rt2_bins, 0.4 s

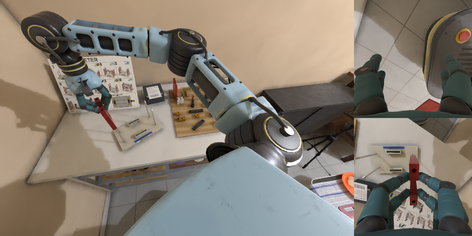R 518 -64 1048, 0 2 -100, 12 99 2, 9, tips 19 -11 131, 19 14 131, -19 14 131, -19 -12 131. L 93 291 373, 0 0 -100, 0 -100 0, 112, tips 19 66 131, 19 -66 131, -19 -66 131, -19 66 131. Base. Head -44 52. Camera 107 -52 1356, 44 -44 -78, -70 -72 0

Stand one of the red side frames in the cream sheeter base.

0 128 128 98 128 128 128 255 128 128 128 128 128 128 128 128 128 128 128 128 128 128 128 128 128 128 0 128 128 128 128 128 128 128 128 128 128 128 128 128 128 128 128 128
